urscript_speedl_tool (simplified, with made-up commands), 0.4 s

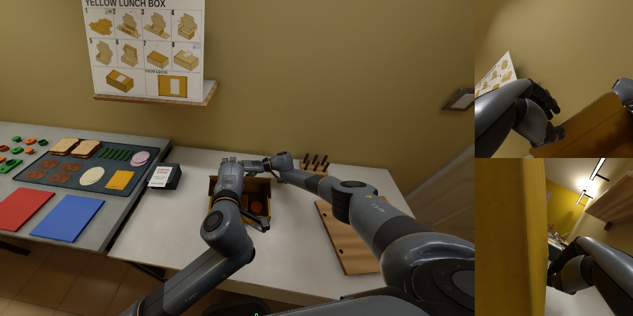R 2 638 470, -58 80 -15, -82 -57 10, 0, tips 17 43 124, 24 55 125, 6 52 124, -13 52 121. L -3 428 336, 2 77 64, -4 64 -77, 22, tips 17 -27 124, 25 -66 125, 6 -66 125, -14 -66 121. Base. Camera 1508, 0 72 69, 100 0 0

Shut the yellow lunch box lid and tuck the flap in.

right: speedl(in_tool([0.002, -0.001, 0.001, 0.00, 0.00, 0.00]), a=5)
right: rq_move(253)
right: set_thumb([0.000, 0.000, 0.000])
right: set_index([0.000, 0.000, 0.000])
right: set_middle([0.000, 0.000, 0.000])
right: set_ring([0.000, 0.000, 0.000])
left: speedl(in_tool([0.003, 0.024, 0.053, 0.03, -0.01, -0.01]), a=5)
left: rq_move(195)
left: set_thumb([0.000, 0.000, 0.000])
left: set_index([0.000, 0.000, 0.000])
left: set_middle([0.000, 0.000, 0.000])
left: set_ring([0.000, 0.000, 0.000])
set_base([0.000, 0.000, 0.000])
